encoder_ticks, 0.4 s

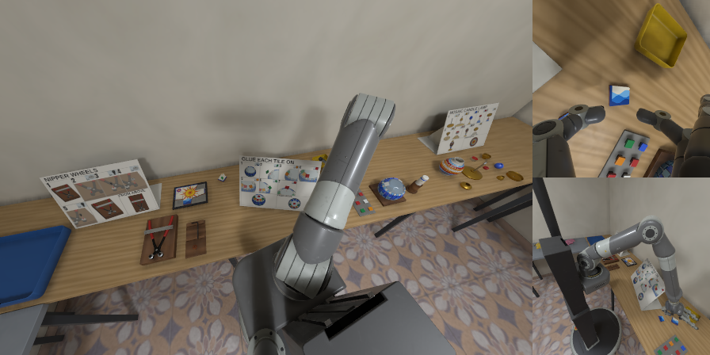R joints 54 51 1 103 -8 5 24, 441 -509 67, 22 -30 -93, 27 -90 35, 47, tips 0 -36 158, 30 124 157, 0 34 160, -30 125 157. Torso joints 860. Base. Head -25 53. Camera 8 125 922, 55 -26 -79, -42 -91 0
2661,2626,2057,3222,1958,2104,2318,47,0,-36,158,30,124,157,0,34,160,-30,125,157,860,0,0,2048,1764,2646

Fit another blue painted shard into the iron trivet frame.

2672,2652,2072,3158,1933,2213,2283,47,0,-36,158,30,124,157,0,34,160,-30,125,157,860,0,0,2048,1765,2646
